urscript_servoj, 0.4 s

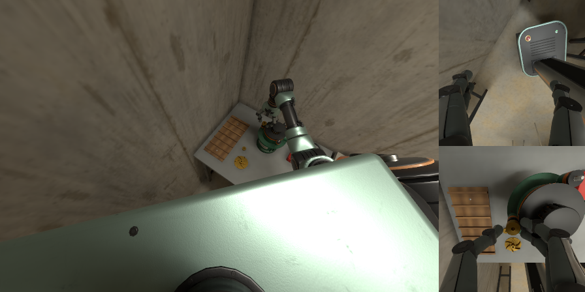R joints 18 19 83 19 -102 134, 509 -364 201, 0 1 -100, -72 -69 -1, 29, tips 0 -24 145, 12 22 147, -12 22 147. L joints -58 10 116 6 -58 80, 70 275 53, 0 0 -100, -27 -96 0, 126, tips 0 75 146, 12 -74 147, -12 -74 147. Torso joints 907. Base. Camera 111 -15 867, 42 -10 -90, -23 -97 0
servoj([0.3224, 0.3355, 1.4517, 0.3319, -1.7791, 2.3427]) # right
rq_move(197) # right
set_thumb([0.000, -0.024, 0.145]) # right
set_index([0.012, 0.022, 0.147]) # right
set_middle([-0.012, 0.022, 0.147]) # right
servoj([-1.0063, 0.1766, 2.0161, 0.1101, -1.0053, 1.3893]) # left
rq_move(0) # left
set_thumb([0.000, 0.075, 0.146]) # left
set_index([0.012, -0.074, 0.147]) # left
set_middle([-0.012, -0.074, 0.147]) # left
set_torso([0.907])
set_base([0.000, 0.000, 0.0000])

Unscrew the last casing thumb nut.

servoj([0.3191, 0.3348, 1.4377, 0.3298, -1.7609, 2.9453]) # right
set_middle([-0.012, 0.022, 0.146]) # right
set_thumb([0.000, 0.075, 0.145]) # left
set_base([0.000, 0.000, 0.0004])
